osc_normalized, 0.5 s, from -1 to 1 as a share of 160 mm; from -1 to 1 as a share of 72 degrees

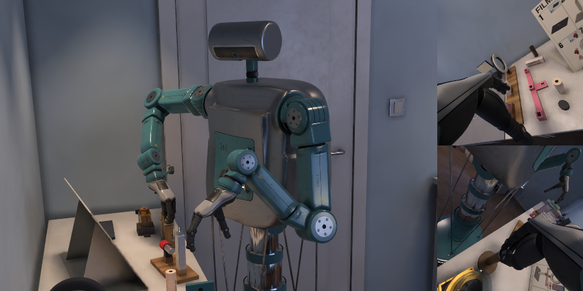R 207 -274 102, 0 0 -100, 11 99 0, 8, tips 15 33 124, 24 54 126, 6 58 125. L 358 201 206, 0 0 -100, -100 0 0, 96, tips 15 12 123, 21 -106 124, 4 -106 125. Base. Camera 1110 1307 735, -57 -80 -20, -81 59 -3

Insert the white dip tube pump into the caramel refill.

[0.003, -0.109, 0.548, 0.000, 0.000, 0.000, 1.00, 0.003, 0.033, -0.012, -0.001, -0.012, -0.007, 0.000, -0.018, -0.007, 0.000, 0.000, 0.000, 0.000, 0.000, 0.000, -1.00, 0.000, 0.000, 0.000, 0.000, 0.000, 0.000, 0.000, 0.000, 0.000, 0.000, 0.000, 0.000]
